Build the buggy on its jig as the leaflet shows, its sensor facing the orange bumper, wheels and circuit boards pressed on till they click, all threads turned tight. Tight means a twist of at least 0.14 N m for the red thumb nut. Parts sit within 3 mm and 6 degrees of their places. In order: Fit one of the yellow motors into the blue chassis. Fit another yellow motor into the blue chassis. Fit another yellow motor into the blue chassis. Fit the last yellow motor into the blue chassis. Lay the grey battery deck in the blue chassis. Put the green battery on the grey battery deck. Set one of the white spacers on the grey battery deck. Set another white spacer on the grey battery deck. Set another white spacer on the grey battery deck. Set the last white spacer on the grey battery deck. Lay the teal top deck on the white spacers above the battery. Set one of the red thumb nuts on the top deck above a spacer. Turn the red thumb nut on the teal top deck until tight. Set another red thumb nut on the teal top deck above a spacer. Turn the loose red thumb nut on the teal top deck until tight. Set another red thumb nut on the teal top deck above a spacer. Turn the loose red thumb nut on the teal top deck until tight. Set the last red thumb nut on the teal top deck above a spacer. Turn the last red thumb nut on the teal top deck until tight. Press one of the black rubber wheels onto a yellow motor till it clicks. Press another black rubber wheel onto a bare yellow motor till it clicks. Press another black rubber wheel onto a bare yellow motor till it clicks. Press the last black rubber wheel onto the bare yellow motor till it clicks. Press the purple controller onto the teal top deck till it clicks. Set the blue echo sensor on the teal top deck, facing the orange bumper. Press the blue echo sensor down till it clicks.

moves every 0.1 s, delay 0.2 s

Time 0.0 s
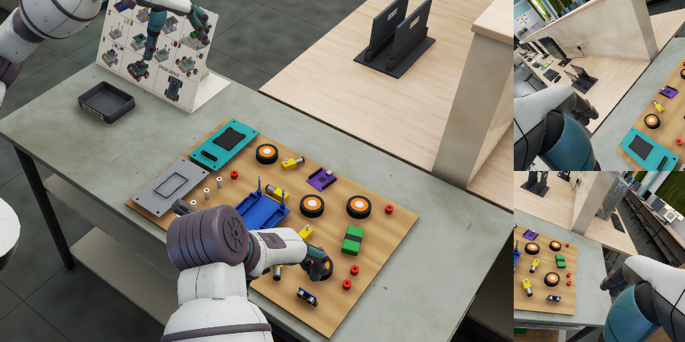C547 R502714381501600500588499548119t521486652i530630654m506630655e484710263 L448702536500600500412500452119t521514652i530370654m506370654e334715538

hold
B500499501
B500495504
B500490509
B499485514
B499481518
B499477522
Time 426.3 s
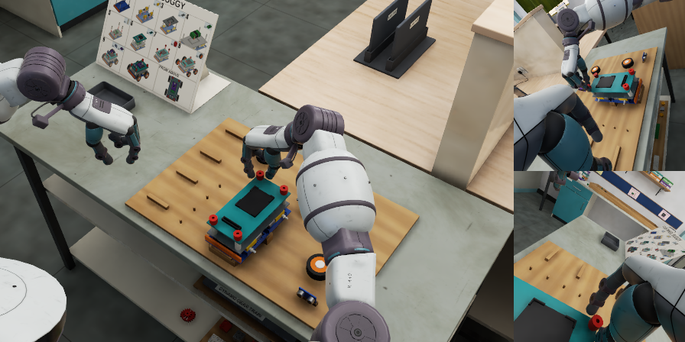C547 R496759489492599506424490564001t507541654i540568656m509556584e534732363 L418735476498600501401498490014t521466653i523418655m509445593e286717467

Rt509505500i494492498
Rt509504500i495493498
Rt510504499i495494497
Rt511505498i495493496
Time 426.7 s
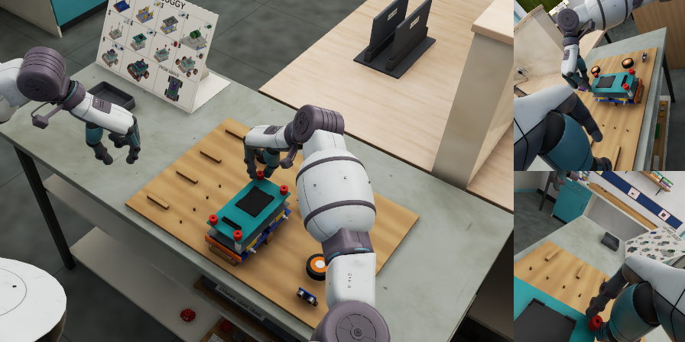C547 R496759489492599506424490564000t510544654i536565656m509556586e534732363 L418735476498600501401498490014t521466653i523418655m509445593e286717467

Rt512506498i495493496
Rt512507498i494493496m500500501
Rt512508498
Rt512509497i496490496
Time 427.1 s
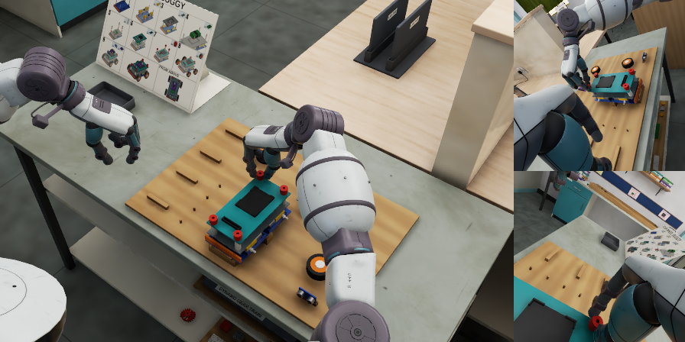C547 R496759489492599506424490564001t513540653i532568656m509556586e534732363 L418735476498600501401498490014t521466653i523418655m509445593e286717467

hold
Rt505498500i498500500
Rt503496500i499504500
Rt501495500
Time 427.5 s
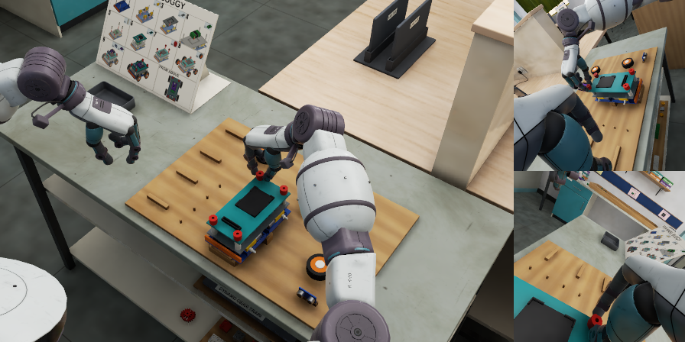C547 R496759489492599506424490564005t520538653i525571656m509556587e534732363 L419735476498600501401498490014t521466653i523418655m509445593e286717467

Rt497498500i504502500
Rt489502500i510499500
Rt485506500i514494500
Rt487509500i512492500
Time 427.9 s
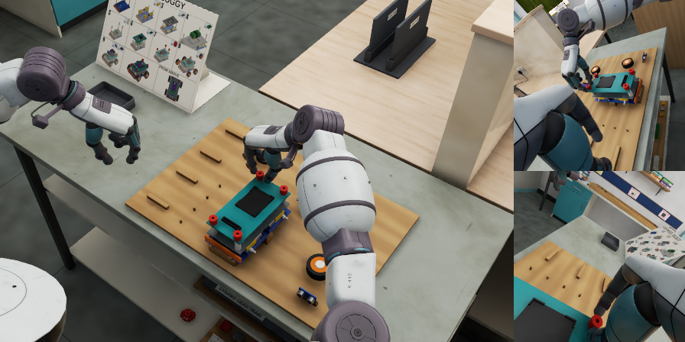C547 R496759489492599506424490564012t521533653i527575656m509556587e534732363 L418735476498600501401498490014t521466653i523418655m509445593e286717467

Rt495509500i505492499
Rt503510500i497490498
Rt509510499i493489497
Rt510506500
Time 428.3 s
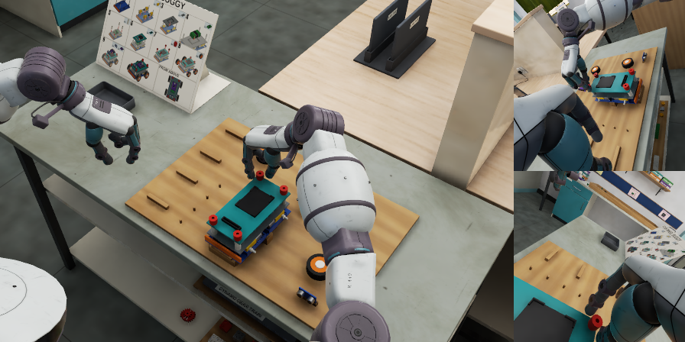C547 R496759489492599506424490564000t507542654i540566655m509556587e534732363 L418735476498600501401498490014t521466653i523418655m509445593e286717467

Ri495493497
Rt509504499i495493497
Rt510505498i495493496
Rt510505498i494492496
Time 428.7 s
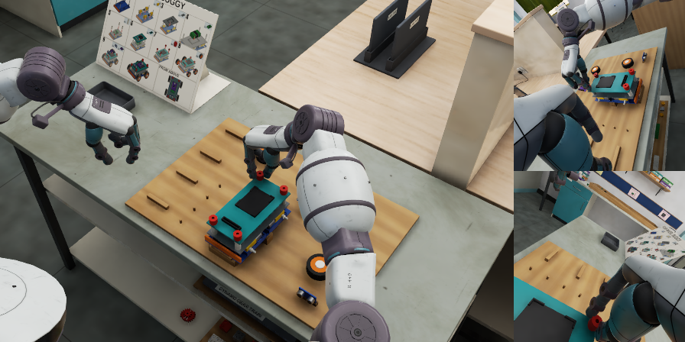C547 R496759489492599506424490564000t511544654i536566656m509556587e534732363 L418735476498600501401498490014t521466653i523418655m509445593e286717467

Rt511506498i494492496
Rt511507498i494492497
Rt511509497i495491496
Rt510510497
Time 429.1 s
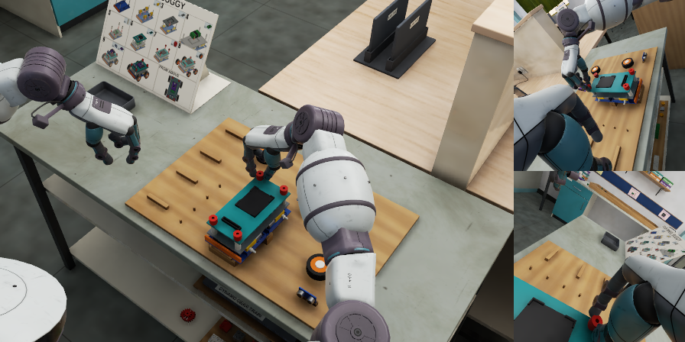C547 R496759489492599506424490564003t516539654i530570656m509556587e534732363 L418735476498600501401498490014t521466653i523418655m509445593e286717467

Rt505499500i497500500
Rt503497500i499502500
Rt502495500i500504500
Rt499497499i502503499
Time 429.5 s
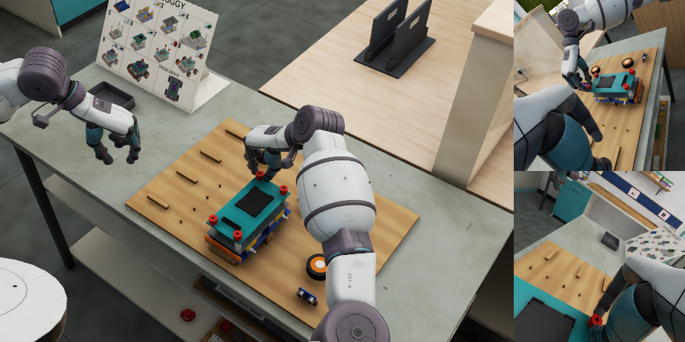C547 R496759489492599506424490564006t521537654i524572656m509556587e534732363 L419735476498600501401498490014t521466653i523418655m509445593e286717467

Rt492500500i508500500
Rt486504500i513496500
Rt485508500i513492500
Rt491509500i508492500
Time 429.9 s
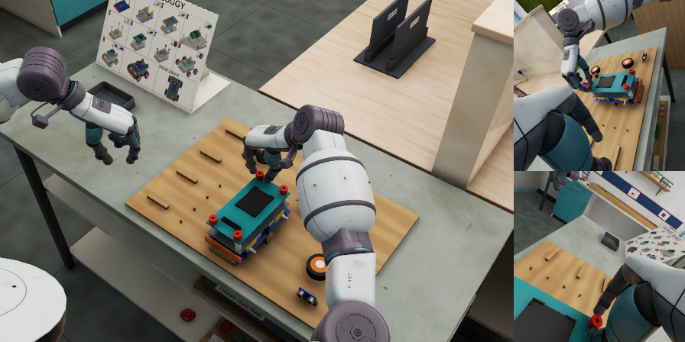C547 R496759489492599506424490564012t520533653i527575655m509556587e534732363 L418735476498600501401498490014t521466653i523418655m509445593e286717467

Rt500509500i500491499
Rt508510499i495489497
Rt510510499i493489497
Rt509505500i494492498
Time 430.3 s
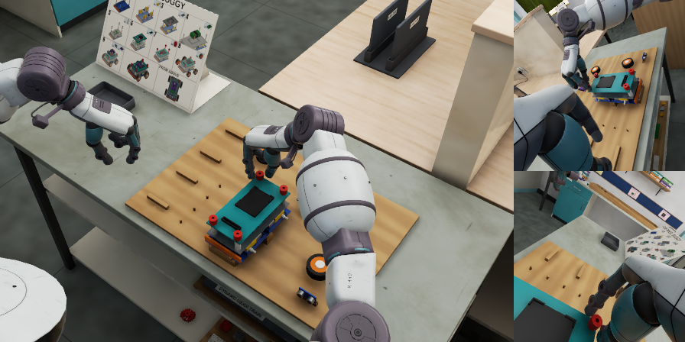C547 R496759489492599506424490564000t507542654i539567656m509556587e534732363 L418735476498600501401498490014t521466653i523418655m509445593e286717467

Rt509505500
Rt510505499i495493497
Rt512505498i495494496
Rt513506498i495494496
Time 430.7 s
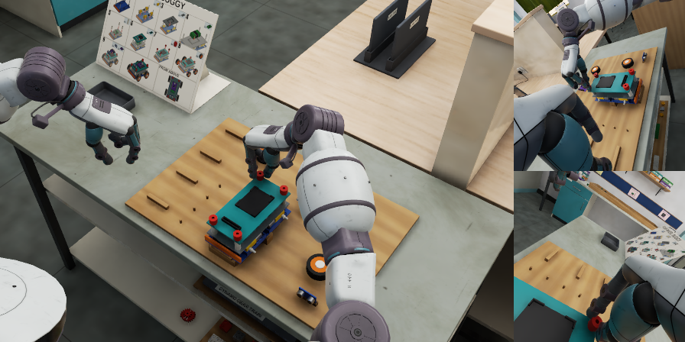C547 R496759489492599506424490564000t509543654i535565656m509556587e534732363 L418735476498600501401498490014t521466653i523418655m509445593e286717467

Rt514508498i495494496
Rt513508498i495492496
Ri496490496
Rt510510497
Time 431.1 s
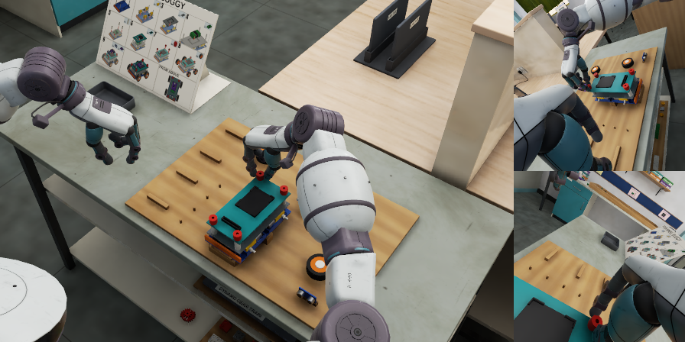C547 R496759489492599506424490564003t515540653i530570656m509556587e534732363 L419735476498600501401498490014t521466653i523418655m509445593e286717467

Rt504497500i498501500
Rt503495500i499504500
Rt500495500i500503500
Rt494498500i505501500
